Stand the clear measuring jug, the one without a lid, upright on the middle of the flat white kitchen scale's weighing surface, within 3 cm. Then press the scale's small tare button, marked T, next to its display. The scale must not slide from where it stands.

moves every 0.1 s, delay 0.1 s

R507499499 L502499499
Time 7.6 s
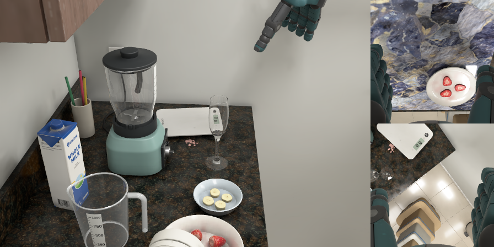C531 R566592528479596519567500574157t500404681i543593684m514593684r486593684l457593684e662545522 L496661331500600500507500600156t500597680i543407683m514407683r486407683l457407683e573623315

R503500495499498502500t500504500i500495500m500495500r500495500l500495500e497510505
R497502488498494504500e495517508
R489504478498489506500t500504500e491527510 L501498499
R481505469497485509500t500504500i500496500m500496500r500496500l500496500
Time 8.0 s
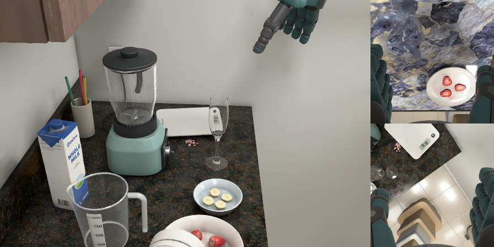C531 R562593523473595514560505580155t500408681i543588684m514588684r486588684l457588684e660551524 L497661331500600500507500600156t500597680i543407683m514407683r486407683l457407683e573623315

R474504464496482510500
R471503462497480510500t500502501i500499500m500499500r500499500l500499500
R469503460498479511500t500509503i500497501m500497501r500497501l500497501
R469502459498478511500t500500499i500501500m500501500r500501500l500501500
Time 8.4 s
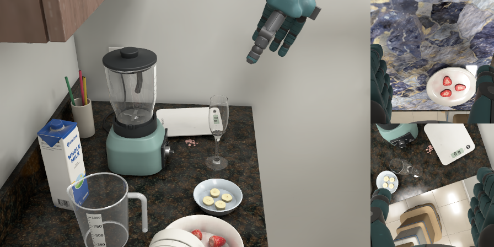C531 R548595506457590500533516593149t500411682i543586684m514586684r486586684l457586684e650569528 L496661332500600500507500600156t500597680i543407683m514407683r486407683l457407683e573623315

R469501459499479510500t500506502i500498501m500498501r500498501l500498501
R469501459499480510500t500510503i500496501m500496501r500496501l500496501
R468502459500480510500t500514503i500494501m500494501r500494501l500494501
R469502460501481509500t500511503
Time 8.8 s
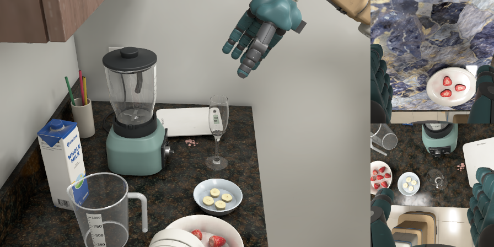C531 R533596488447583484499519598138t500419684i543582685m514582685r486582685l457582685e632588524 L496661331500600500507500600156t500597680i543407683m514407683r486407683l457407683e574623315

R469503459501483509500t500493496i500503498m500503498r500503498l500503498
R469505459501484509500
R469507460501486508500
R469509460501488507500
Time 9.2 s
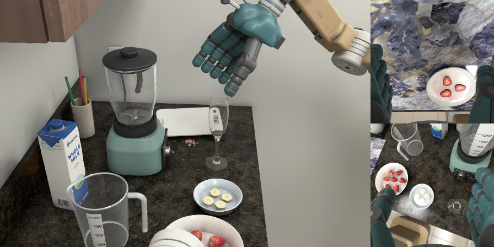C531 R518599470443577471472515595143t500415682i543584683m514584683r486584683l457584683e613604512 L496661331500600500507500600156t500597680i543407683m514407683r486407683l457407683e574623315

R468511461500490506500t500496499i500501500m500501500r500501500l500501500
R467513463500492506500
R467515464500494505500
R466517465501496504500
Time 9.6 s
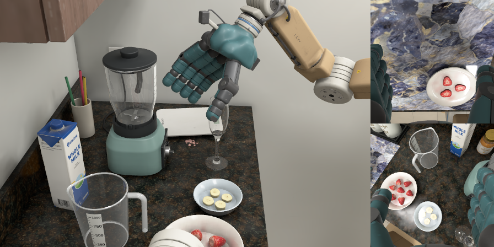C531 R503605453442572463457512590148t500412680i543586683m514586683r486586683l457586683e599616494 L496661331500600500507500600156t500597680i543407683m514407683r486407683l457407683e574623315

R466518467501498503500
R465519468501499502500
R465520469502500501500
R465521470503501500500
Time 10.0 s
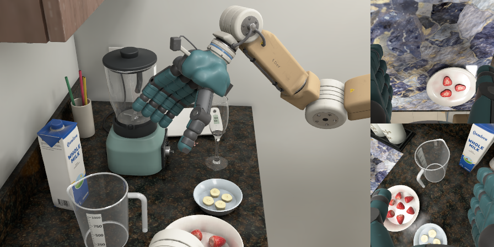C531 R487614438442572462454509588149t500411680i543586683m514586683r486586683l457586683e589621474 L496661331500600500507500600156t500597680i543407683m514407683r486407683l457407683e574623315

R466521471505502500500
R466520472506502500500
R472517476506501500500
R480512483506501500500
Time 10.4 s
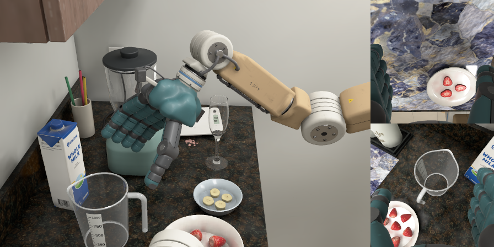C531 R472624425443575468454503589149t500411680i543586683m514586683r486586683l457586683e581618456 L496661331500600500507500600156t500597680i543407683m514407683r486407683l457407683e574623315

R490506492
R498501500
R501500504
R501499504500501500500
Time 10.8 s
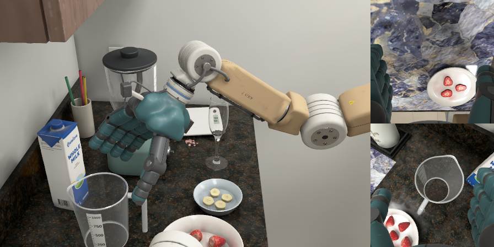C531 R469625422442576471454500589149t500411680i543586683m514586683r486586683l457586683e580617452 L497661331500600500507500600156t500597680i543407683m514407683r486407683l457407683e574623315

hold
Ri500499500m500499500r500499500l500499500
R497503500500501500500
R490509500500502500500t500507502i500497501m500497501r500497501l500497501
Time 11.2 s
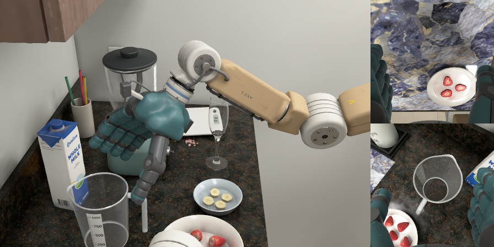C531 R468626422442577471455500589148t500411680i543585683m514585683r486585683l457585683e579616452 L496661331500600500507500600156t500597680i543407683m514407683r486407683l457407683e574623315

R483517499500502500500t500502500i500497500m500497500r500497500l500497500
R478525499500503500500t500504500i500495500m500495500r500495500l500495500
R480529498t500503499
R486527498t500504499i500495500m500495500r500495500l500495500
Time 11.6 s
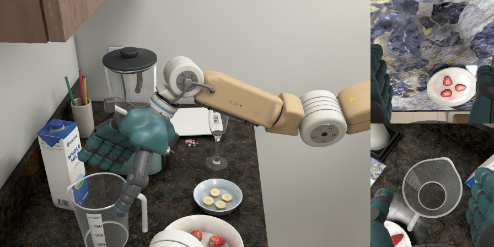C531 R458637422443577473458500591139t500415681i543580684m514580684r486580684l457580684e577612448 L496661331500600500507500600156t500597680i543407683m514407683r486407683l457407683e574623315

R493522498t500508499i500491500m500491500r500491500l500491500
R497515499t500511500i500488500m500488500r500488500l500488500
R500508499t500511500i500488500m500488500r500488500l500488500
R502502500t500512500i500489500m500489500r500489500l500489500
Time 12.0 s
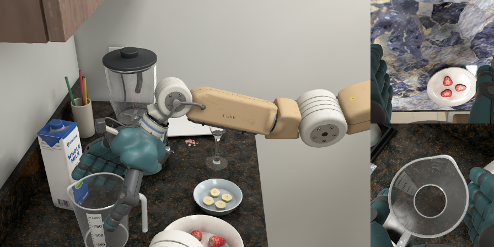C531 R455645421442577473458500591120t500424681i543569684m514569684r486569684l457569684e576611446 L496661331500600500507500600156t500597680i543407683m514407683r486407683l457407683e574623315

Rt500505501i500499500m500499500r500499500l500499500
Rt500512502i500498501m500498501r500498501l500498501
Rt500520502i500495501m500495501r500495501l500495501
Rt500524501i500492501m500491501r500492501l500492501
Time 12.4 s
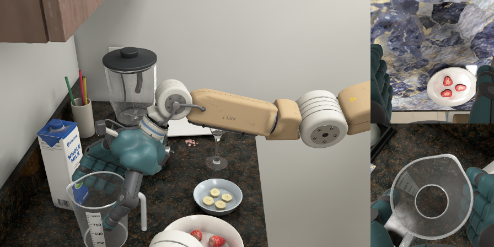C531 R455646421442577473458500591109t500431681i543566684m514566684r486566684l457566684e576611446 L496661331500600500507500600156t500597680i543407683m514407683r486407683l457407683e574623315

R503498500t500525499i500489500m500487500r500488500l500489500
Ri500488500m500486500r500487500
Rl500488500
hold
Rm500488500r500489500l500490500
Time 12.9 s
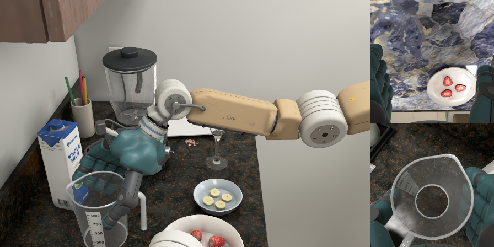C531 R455646421442577473458500591107t500432681i543564684m514564684r486564684l457564684e576611446 L496661331500600500507500600156t500597680i543407683m514407683r486407683l457407683e574623315

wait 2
R503489500t500523500i500491500m500490500r500491500l500491500
R503479500
R503467500t500522500
R503463500l500492500
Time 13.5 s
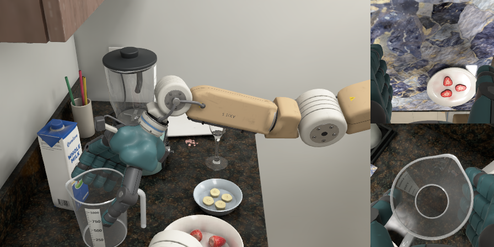C531 R455640421442577473459500591107t500432681i543564684m514564684r486564684l457564684e575609446 L496661331500600500507500600156t500597680i543407683m514407683r486407683l457407683e574623315

R503466500i500492500
R503475501t500521500
R503487501
hold
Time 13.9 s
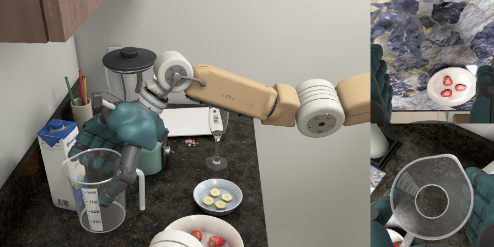C531 R455628421442577474459500591107t500432681i543564684m514564684r486564684l457564684e574604447 L496661331500600500507500600156t500597680i543407683m514407683r486407683l457407683e574623315

R503498500
hold
R504497501t500520501m500491501r500492501
R509493505l500493501
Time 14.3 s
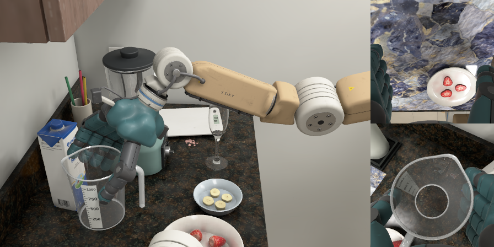C531 R455628421442577473458500591107t500431681i543564684m514564684r486564684l457564684e574604447 L496661331500600500507500600156t500597680i543407683m514407683r486407683l457407683e574623315

R515487512i500493501
R523479519
R530474525
R534471527499501500500t500522500i500491500m500490500r500491500l500491500
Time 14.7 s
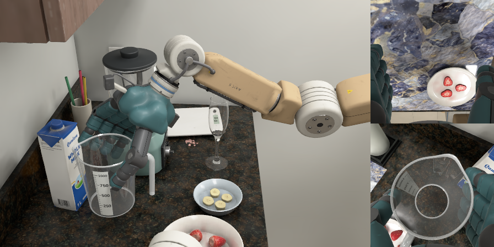C531 R464620428441576474459499591107t500432681i543565684m514565684r486565684l457564684e577610454 L496661331500600500507500600156t500597680i543407683m514407683r486407683l457407683e574623315

R535471529t500523500m500489500r500490500
R536471528500502499500
R536471528500503499500
R536471528500503499500t500522500m500490500r500491500
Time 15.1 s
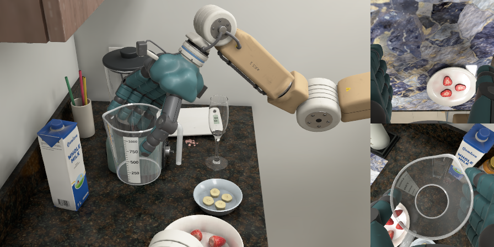C531 R479608441440576476462500593107t500431681i543564684m514564684r486564684l457564684e582613467 L496661331500600500507500600156t500597680i543407683m514407683r486407683l457407683e574623315

R536471528500503499500
R536471529500503499500
R535471530500504499500
R533472532500504499500t500520500i500492500m500491500r500492500l500492500
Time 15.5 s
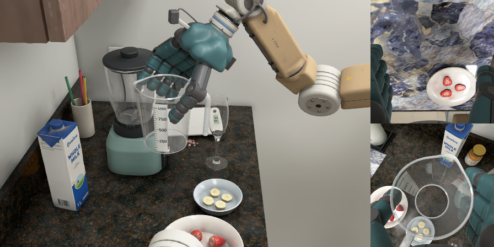C531 R494597454438576480468499595107t500432681i543564684m514564684r486564684l457564684e587609483 L496661331500600500507500600156t500597680i543407683m514407683r486407683l457407683e574623315

R531473535500504499500
R527474539500505499500
R522476542500505499500i500493501r500492501l500493501
R516479545500505500500t500519501m500492501
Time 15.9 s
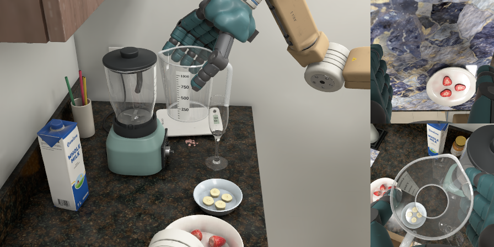C531 R505587471438577484475500597107t500431680i543564683m514564683r486564683l457564683e596600499 L496661331500600500507500600156t500597680i543407683m514407683r486407683l457407683e574623315

R511482547500505500500t500518501r500493501
R507487549500506500500
R503493550500506500500t500519500m500491500r500492500
R500501549500506500500t500521500i500492500m500490500r500491500l500492500
